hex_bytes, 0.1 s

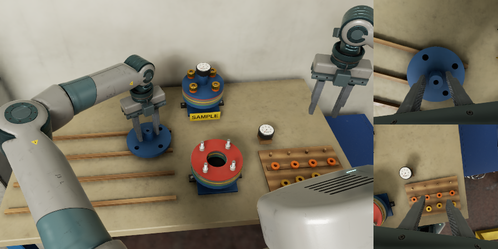R 376 626 642, 0 100 0, 97 0 -23, 51. L -135 791 708, 0 100 0, 87 0 50, 50. Camera 1688, -1 73 69, 100 1 0

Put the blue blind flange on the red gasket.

8008008008008008009AE800800800800800800E2D
